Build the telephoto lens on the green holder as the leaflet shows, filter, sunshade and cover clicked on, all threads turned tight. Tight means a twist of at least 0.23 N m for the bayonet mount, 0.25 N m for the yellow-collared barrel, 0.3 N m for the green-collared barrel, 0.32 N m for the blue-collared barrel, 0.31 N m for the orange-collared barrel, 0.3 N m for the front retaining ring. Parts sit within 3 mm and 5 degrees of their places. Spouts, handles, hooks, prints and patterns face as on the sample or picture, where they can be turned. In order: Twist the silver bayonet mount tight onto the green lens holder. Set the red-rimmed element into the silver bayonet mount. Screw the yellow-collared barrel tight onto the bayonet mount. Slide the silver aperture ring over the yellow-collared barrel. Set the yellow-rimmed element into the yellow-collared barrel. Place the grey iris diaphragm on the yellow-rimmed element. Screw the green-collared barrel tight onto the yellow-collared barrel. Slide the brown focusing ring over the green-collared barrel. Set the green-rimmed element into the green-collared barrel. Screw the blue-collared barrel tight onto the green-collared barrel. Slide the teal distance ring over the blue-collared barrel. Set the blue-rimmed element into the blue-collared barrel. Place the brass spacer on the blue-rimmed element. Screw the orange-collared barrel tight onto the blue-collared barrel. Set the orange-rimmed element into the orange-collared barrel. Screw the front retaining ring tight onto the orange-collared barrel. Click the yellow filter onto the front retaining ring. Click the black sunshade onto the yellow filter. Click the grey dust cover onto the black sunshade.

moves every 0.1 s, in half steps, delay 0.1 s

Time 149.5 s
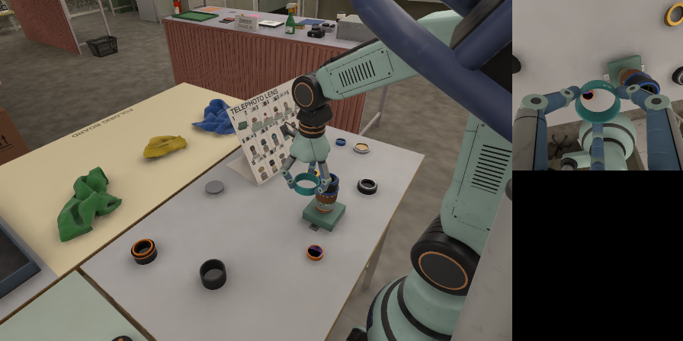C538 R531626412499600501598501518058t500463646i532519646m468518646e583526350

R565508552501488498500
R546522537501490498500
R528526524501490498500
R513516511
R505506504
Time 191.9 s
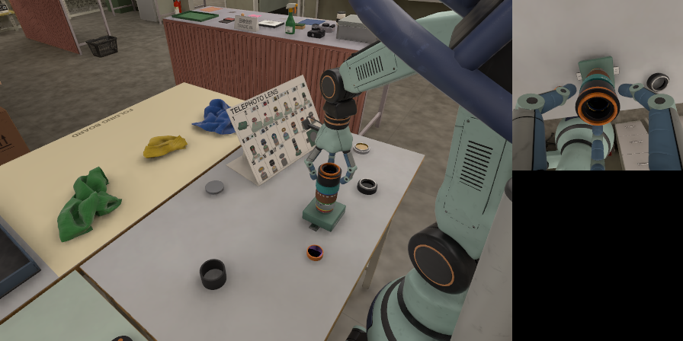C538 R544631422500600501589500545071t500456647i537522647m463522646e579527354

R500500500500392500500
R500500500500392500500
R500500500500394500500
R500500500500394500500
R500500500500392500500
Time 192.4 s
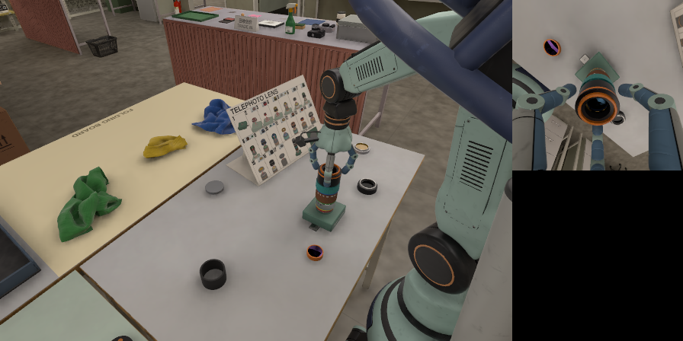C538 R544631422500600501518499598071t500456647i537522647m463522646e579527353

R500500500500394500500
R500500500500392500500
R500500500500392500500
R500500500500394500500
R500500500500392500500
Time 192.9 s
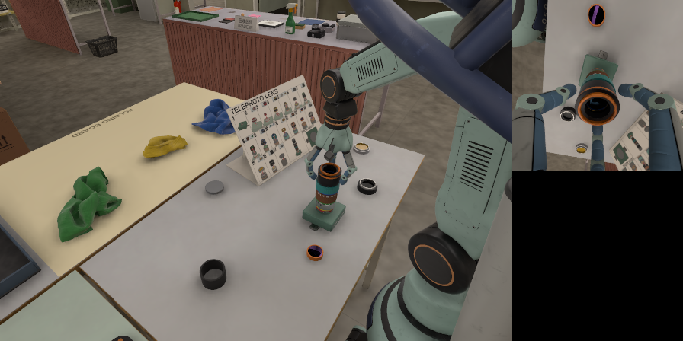C538 R544631422500600501420499559071t500456647i537522647m463522646e580527353

R500500500500398500500t500506500i496498500m505497500
R500500500501424498500t500510500m509495500
R500500500501452498500t500505500i496498500m504498500
R500500500500476500500t500505500i496497500m504498500
Rt500499500i496497500m500501500
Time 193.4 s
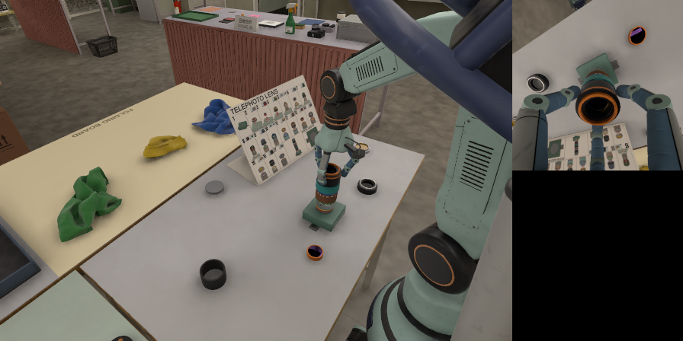C538 R545631422500600501400500501060t500463647i533519647m467519647e580527353

Ri499499500
Rt500508498i491495498m510495498
Rt500517495i482490494m520489493
Rt500522493i474485489m526485489
hold
R500502500
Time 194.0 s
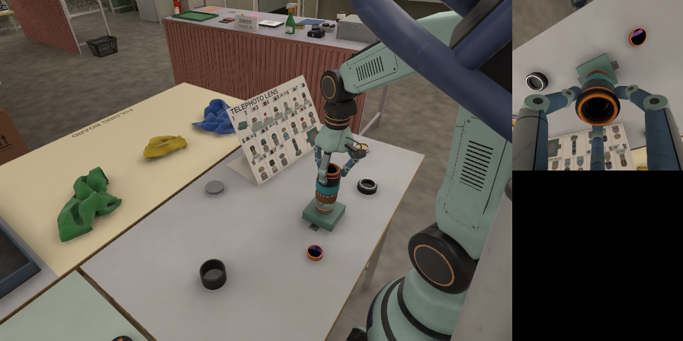C538 R545631422500600501400500501055t500464646i531518646m469518646e580527353

hold
Ri476486490
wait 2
R500500500500544500500
R500500500500590500500
R500502500500604500500
R500502500500604500500
R500500500500606500500
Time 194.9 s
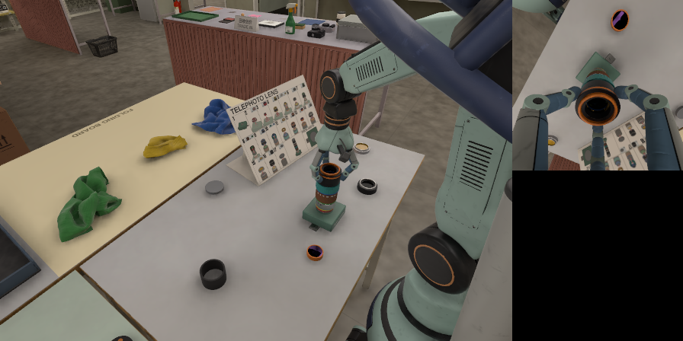C538 R545631422500600501420500560055t500465646i531517646m469518646e579527354

R500500500500606500500
R500502500500606500500
R500502500500606500500
R500500500502606501500
R500500500502606501500
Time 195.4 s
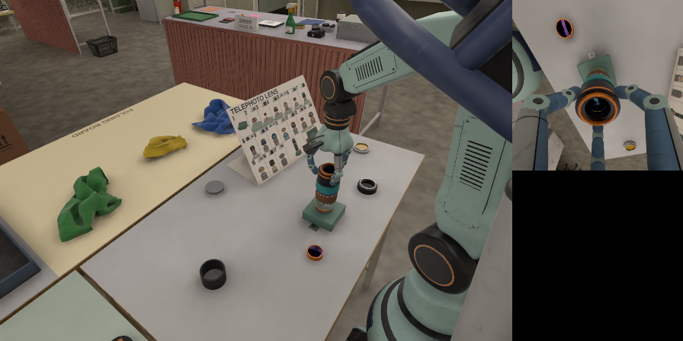C538 R545631422500600501508499600055t500464646i531517646m469518646e579527354

R500502500500604500500
R499502502500604500500
R500500500500606500500i475488490
R500500500500604500500
R500502500500598500500
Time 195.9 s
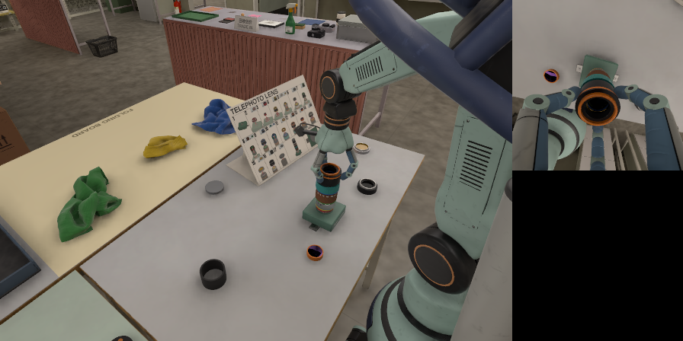C538 R545631422500600501588500548055t500465646i531518646m469518646e579527354

R500502500500590500500
R500500500500576500500
R500500500500564500500
R500502500500552500500
R500500500500544500500
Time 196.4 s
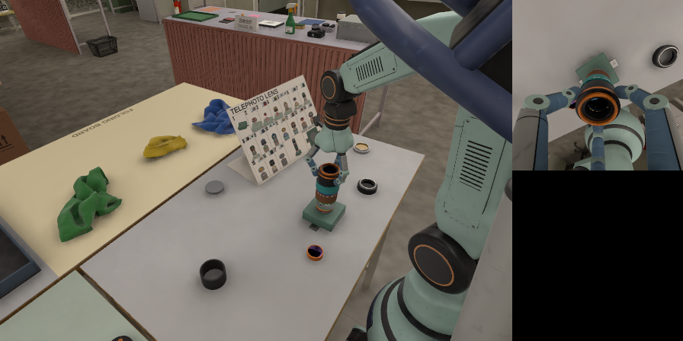C538 R544631422500600501598501481055t500465646i532517646m470519646e579527354

R500500500501538498500i473489489m522483490
R501500503501530498500
R501500503500524500500i472491489m520482490
R500500500500522500500
R500500500500516500500i472492489m520481490
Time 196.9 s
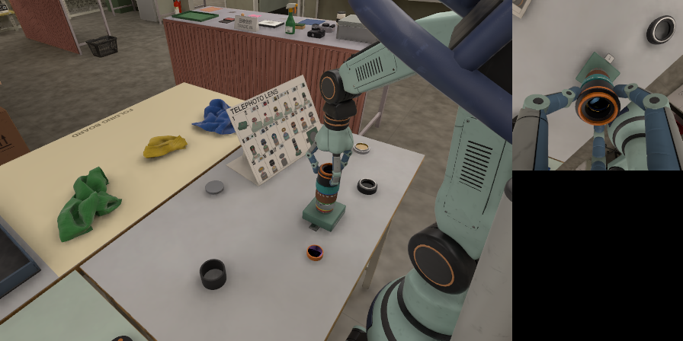C538 R544631422500600501586500449055t500465646i533516646m471520646e579527354

R502500501500510500500
R502500501500508500500
R499500502500508500500i471494489m519480490
R499500502500510500500
R502500501500510500500
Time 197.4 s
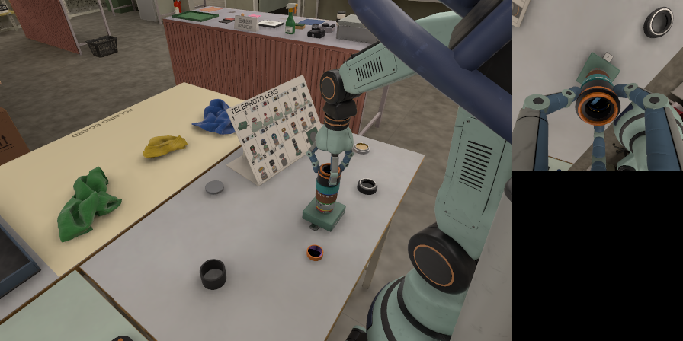C538 R544631422500600501583501444055t500465646i533515646m471520646e579527354

R500500500500500500500i470495489m518478490
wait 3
Ri470496489m518477490
Rt501518494i473493490m519482491
Rt500508498i488497497m508491497
Rt500499500i501500500m499500500
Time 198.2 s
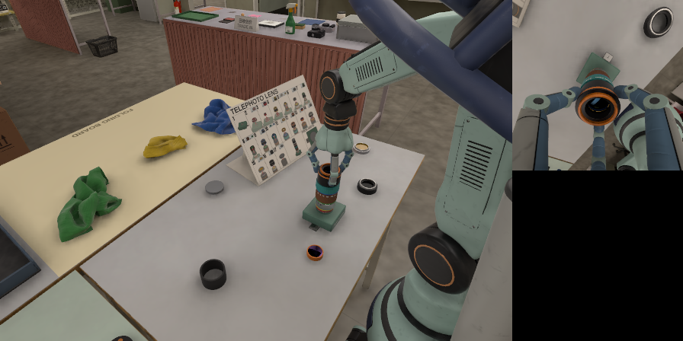C538 R544631422500600501583500444056t500465646i533516646m471520646e579527354

R500500500500502500500t500497500i502501500m498501500
Rt500496500i503502500m496502500
Rt500491500i506505500m492503500
R500500500500500500500i506505500m492502500
R500482500500500500500t500495500i504504500
R500458500500502500500i501502500m497500500
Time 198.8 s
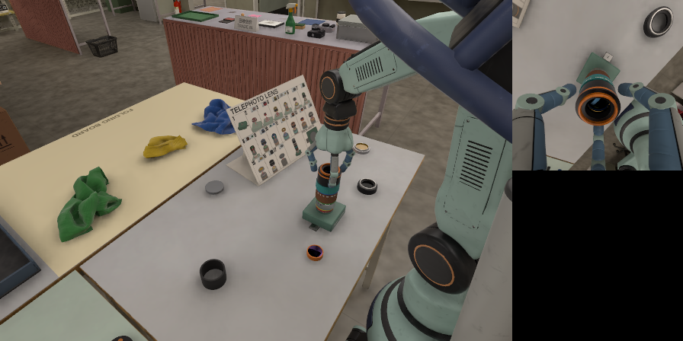C538 R544631422500600501583500444073t500455646i539521646m463523646e579527354

R495446490
R487444476500498500500
R476452452
R466464427500496500500
R462484419
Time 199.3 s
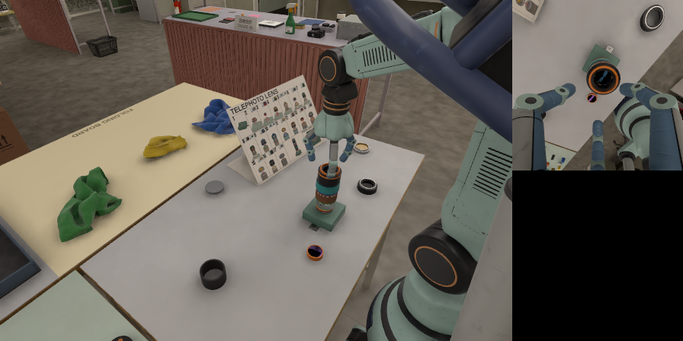C538 R540617414500600501583501444074t500455646i539522646m461523646e585526346

R465502422497496501500
R472516440497496501500
R482524460498496499500
R490520480
R496508492
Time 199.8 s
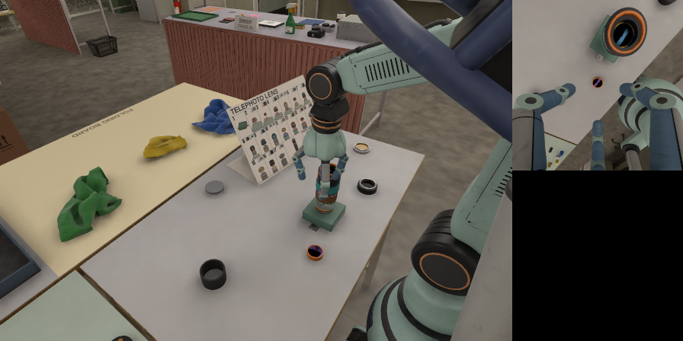C538 R533620398500600501585500448074t500455646i539522646m461523646e593526342

hold
R500500500
hold
R500508500e500508500
R500524500e500524500
R503538499e500538500
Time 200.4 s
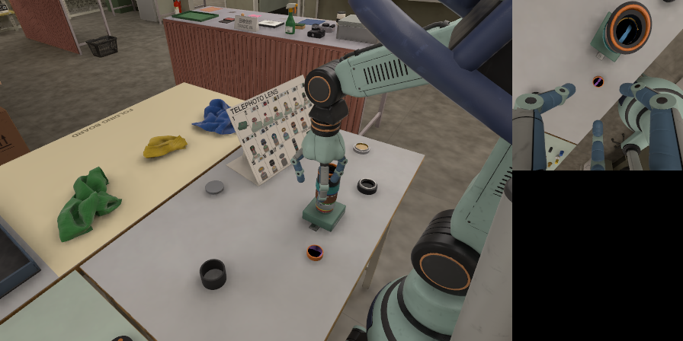C538 R533621398500600501585500447074t500455646i539522646m461523646e593528343

R503542499e501542498
R500540500e501542498
R497530501e503538497
R497514501e503522499
hold
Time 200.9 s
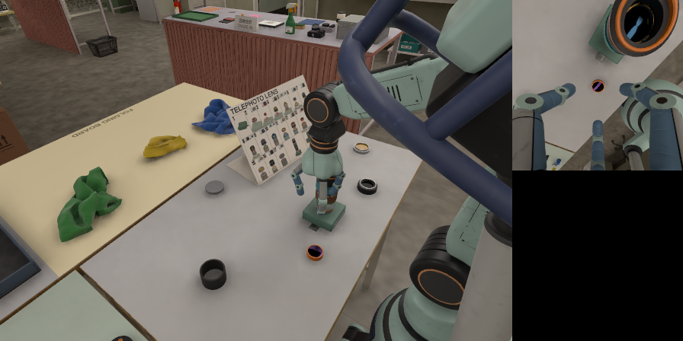C538 R533631397500600501585500447074t500455646i539522646m461523646e593537342

hold
hold
hold
R502494488500486500500t500505500i496498500m503497500
R501492477500472500500m508495500
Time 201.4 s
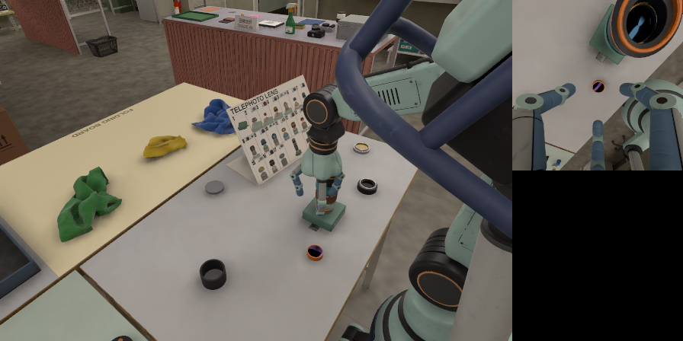C538 R533631398500600501585500447074t500455646i539522646m461523646e593538342

R502512471500468500500t500505500i496498500m504498500
R500536468500468500500t500505500i496498500m504498500
R500558470499468502500t500505500i496498500m503498500
R500572475499468502500i496498500
R502578482500470500500
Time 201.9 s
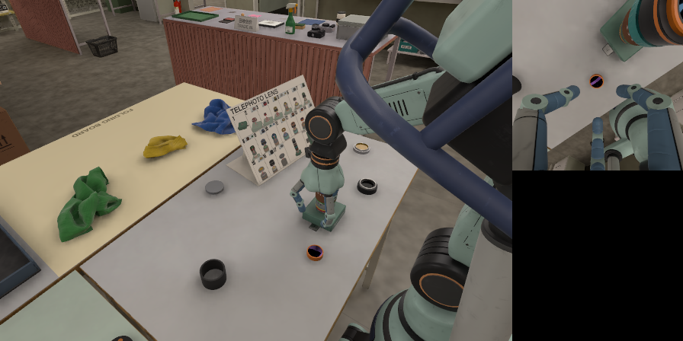C538 R533638390500600501597501474061t500462647i534519646m467519646e596538342

R500580487500470500500t500509498i489494498m510494498
R501572492500468500500t500503500i497498500m503498500
R500562494500468500500t500499501i501500501m499501501
R501548496499468502500t500495501
R501534498499470502500
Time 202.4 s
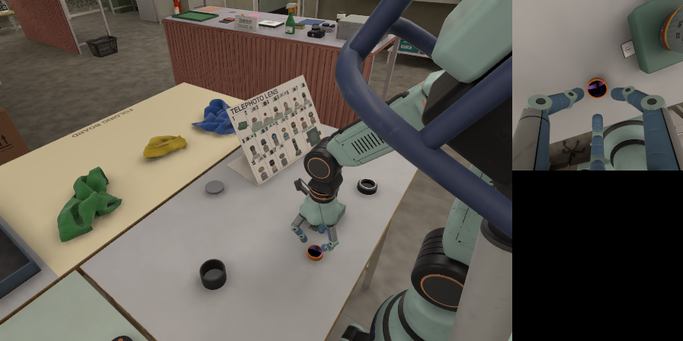C538 R533659387500600501600500507051t500467647i529516646m471517646e586538350

R500518500500482500500i501501500
R500506500
hold
hold
R500512500
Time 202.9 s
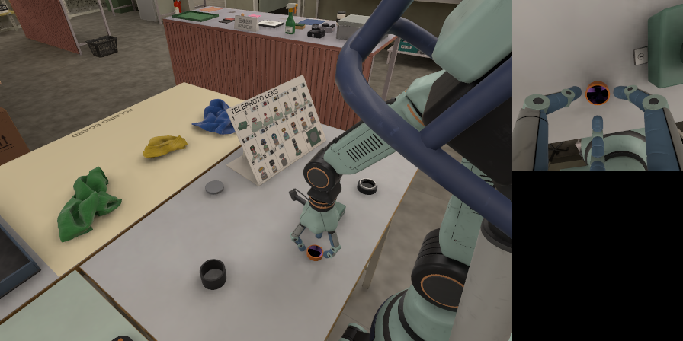C538 R533663387500600501598500518055t500464647i531518647m469518647e584538352

R500522500
R500524500
R500522500
R500516500
R499508502
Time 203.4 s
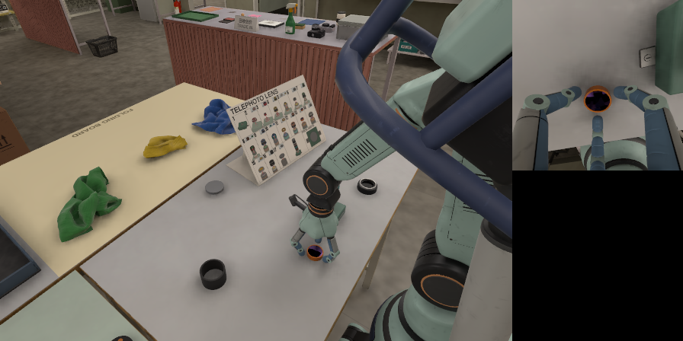C538 R533668387500600500598500518055t500464647i531518647m469518647e579539355

hold
Rt500506500i494497500m505497500
Rt500502500i498499500m502499500
Rt500506499i493496498m507496498
Rt500505500i495497500m505497500
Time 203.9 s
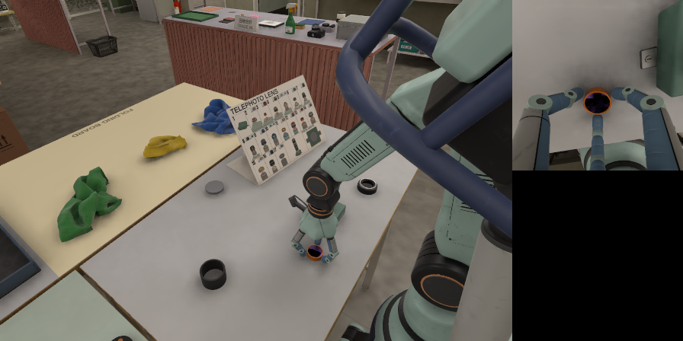C538 R533669387500600500598500518049t500467647i528516647m472516647e579539355

hold
Rt500501501i500500501m500500501
Rt500503499i495497498m505497498
Rt500508496i489494495m511494495
Rt500512495i485491493m515491493
R500496500500498500500i486492494m514492494
R501472503500484500500
